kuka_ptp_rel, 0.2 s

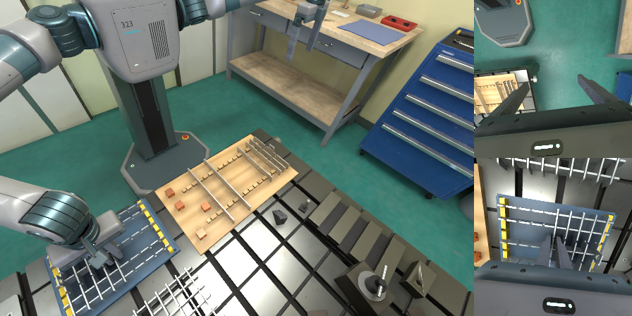R joints 78 61 -86 95 -96 84 36, 601 -439 36, 0 0 -100, -3 -100 0, 13. L joints 119 72 -96 111 -74 107 -139, 480 448 300, 0 0 -100, 0 100 0, 128. Torso joints 584. Base. Camera 907 -340 662, -42 48 -77, 69 72 8

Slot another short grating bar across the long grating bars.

R: PTP_REL {A1 1.06, A2 0.16, A3 0.52, A4 0.50, A5 0.63, A6 1.43, A7 0.23}
